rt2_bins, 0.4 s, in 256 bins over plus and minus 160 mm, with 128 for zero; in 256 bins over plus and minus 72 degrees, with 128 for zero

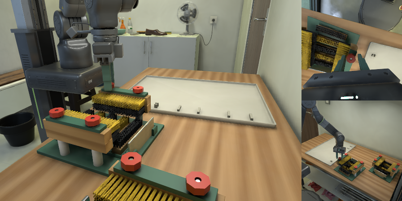R 394 -292 117, 1 0 -100, -33 94 0, 38. Base. Camera 693 -799 301, -30 88 -38, 95 32 -1

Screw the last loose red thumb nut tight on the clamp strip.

0 126 128 158 128 128 128 168 128 128 128
